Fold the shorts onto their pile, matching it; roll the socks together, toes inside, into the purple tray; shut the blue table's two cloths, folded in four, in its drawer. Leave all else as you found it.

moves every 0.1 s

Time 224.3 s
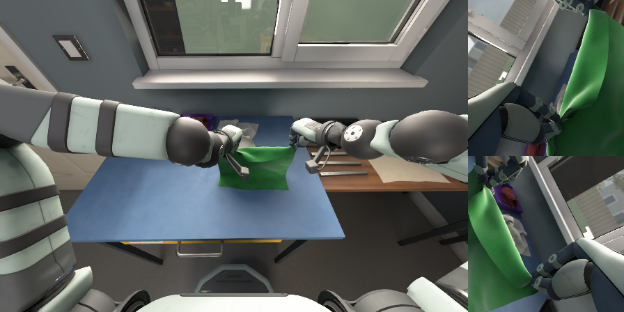C549 R547583336500594534456469584000t512532604i519539604m504538605r489538602e616543264 L503590336499594534457530415000t511471605i518458605m503457606r490462602e432526285 E500549

R499514515497500500500 L499513515497500500500
R499514515497500500500 L499513515496500499500
R499513515497500500500 L499513515497500499500
R499513515497500500500 L498514516497500500500
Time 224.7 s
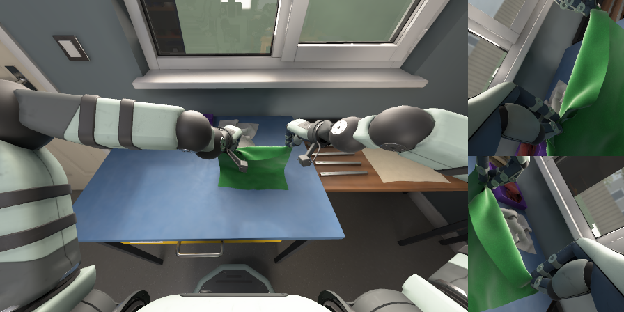C549 R547589342500596529456474586000t512532604i519539604m504538605r489538602e614544269 L503596342500596529457526413000t511471605i518458605m503457606r490462602e432530290 E500549

R500514515496500500500 L499514515497500500500
R500514515496500500500 L499514515496500500500
R500514515497500500500 L499514515496500500500
R499513514497500500500 L499513515497500499500
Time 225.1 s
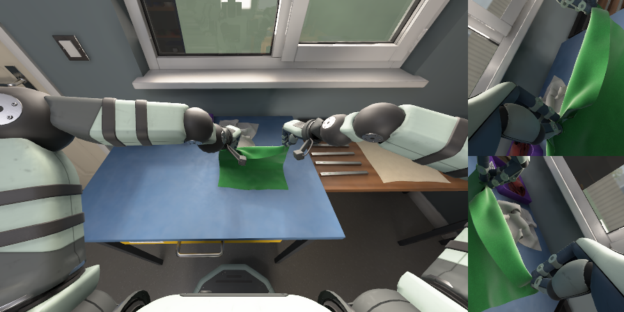C549 R547596349500597524456479587000t512532604i519539604m504538606r489538602e611546274 L503602349499597523457521412000t511471605i518458605m503457606r490462602e433535293 E500549

R499511511 L499511512498500499500
R499508508498500500500 L499508508498500500500
hold
R499500500
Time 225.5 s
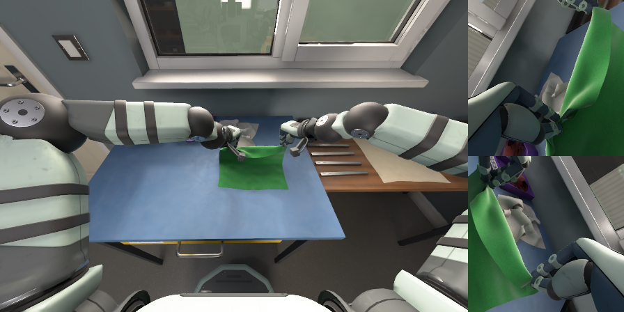C549 R547600353500598521456481588000t512532604i519539604m504538606r489538602e610546276 L503606353500598520457518412000t511471605i518458605m503457606r490462602e433538295 E500549

L499499499
hold
hold
R499499496499500499500 L499500496499500500500
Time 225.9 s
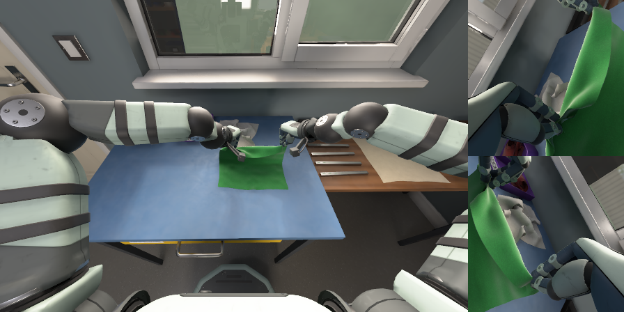C549 R547600353500598521456481588000t512532604i519539604m504538606r489538602e609547277 L502606353500598521457518412000t511471605i518458605m503457606r490462602e433538295 E500549

R500499491498500499500 L499500493498500500500
R499500486497500500500 L499499489497501500500e497502501
R500501483496500500500 L500499487496501500500
R499502482496500500500 L500501486496500500500
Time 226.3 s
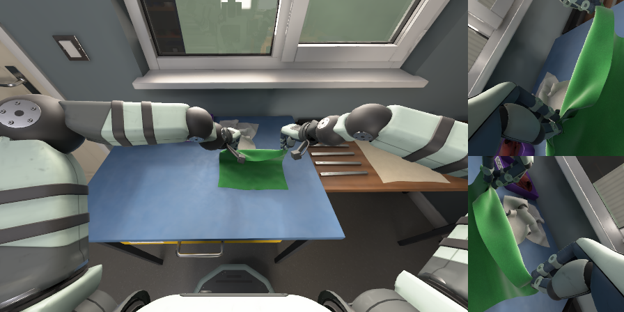C549 R547600348500599517456485588000t512532604i519539604m504538606r489538602e610546275 L502606349500599516456515411000t511471605i518458605m503457606r490462602e432538295 E500549

R499503482495500500500 L499501487496500500500
R499504482495500500500 L499501487496500499500
R499504483496500500500 L499502487496500499500
R500504483497500500500 L499502488496500500500
